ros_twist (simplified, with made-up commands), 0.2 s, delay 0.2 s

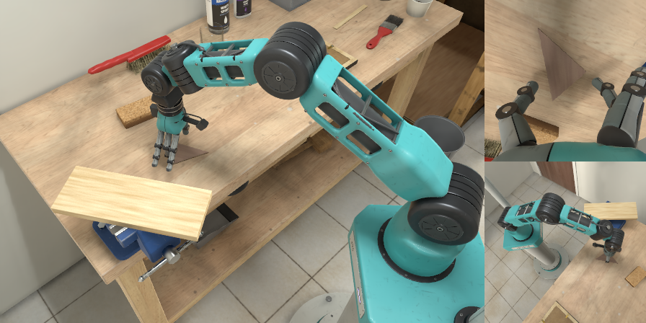R 571 -253 927, -1 -2 -100, 31 95 -2, 73, tips 0 -45 121, 19 85 110, 0 43 124, -19 85 110. Camera 378 441 1721, 3 -63 -78, -100 -4 0

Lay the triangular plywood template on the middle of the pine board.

twist: {linear: {x: 0.002, y: -0.001, z: -0.028}, angular: {x: 0.00, y: 0.02, z: -0.02}}
gripper: {position: 0.074}
thumb: {thumb_x: 0.000, thumb_y: 0.000, thumb_z: 0.000}
index: {index_x: 0.000, index_y: 0.000, index_z: 0.000}
middle: {middle_x: 0.000, middle_y: 0.000, middle_z: 0.000}
ring: {ring_x: 0.000, ring_y: 0.000, ring_z: 0.000}
